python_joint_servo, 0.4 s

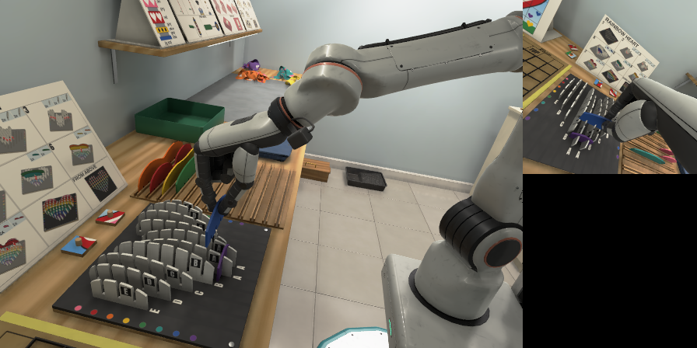R joints -23 -9 115 -38 44 29, 571 169 971, 8 -1 -100, 100 -2 8, 0, tips 21 57 176, 23 76 178, 9 63 89, -14 60 80, -31 60 72. Torso joints 354. Base. Camera 407 641 1302, 17 -87 -46, -96 -25 12
arm.servo_j([-0.401, -0.157, 2.016, -0.668, 0.765, 0.502])
arm.gripper.move(0.000)
arm.move_thumb(0.021, 0.057, 0.176)
arm.move_index(0.023, 0.076, 0.178)
arm.move_middle(0.009, 0.063, 0.089)
arm.move_ring(-0.014, 0.060, 0.080)
arm.move_little(-0.031, 0.060, 0.072)
torso.move(0.354)
base.move(0.000, 0.000, 0.000)

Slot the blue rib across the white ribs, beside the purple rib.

arm.servo_j([-0.433, -0.121, 2.021, -0.701, 0.727, 0.589])
arm.move_thumb(0.023, 0.071, 0.171)
arm.move_index(0.025, 0.064, 0.173)
arm.move_ring(-0.014, 0.060, 0.079)
arm.move_little(-0.030, 0.059, 0.073)
